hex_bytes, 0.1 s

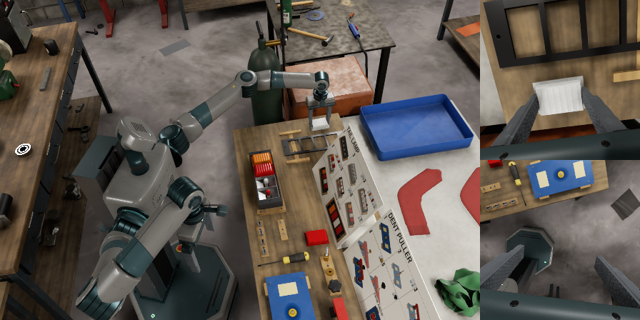R -226 1094 642, 0 100 0, -27 0 -96, 128. L 234 1516 1559, 0 100 0, -99 0 -13, 75. Base. Camera 1541, -8 75 66, 99 11 0

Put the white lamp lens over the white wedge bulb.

8008008008008008000007FF80379F8008008007E3800800800
